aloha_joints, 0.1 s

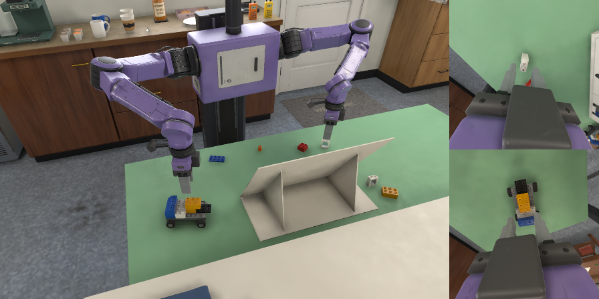R joints 119 62 56 99 -49 -96 -8, 514 -341 153, 0 0 -100, 93 -37 0, 41. L joints 124 76 41 133 -70 -87 129, 367 280 72, 0 0 -100, 75 -66 0, 34. Torso joints 654. Base. Camera 1169 -444 787, -75 26 -62, 35 94 -3
[2.160, 1.320, 0.716, 2.316, -1.214, -1.516, 2.243, 0.36, 2.082, 1.079, 0.972, 1.720, -0.851, -1.675, -0.136, 0.43, 0.654, 0.000, 0.000, 0.000]

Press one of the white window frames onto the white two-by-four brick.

[2.153, 1.316, 0.714, 2.313, -1.224, -1.505, 2.239, 0.36, 2.081, 1.078, 0.972, 1.718, -0.849, -1.676, -0.135, 0.43, 0.654, 0.000, 0.000, 0.001]
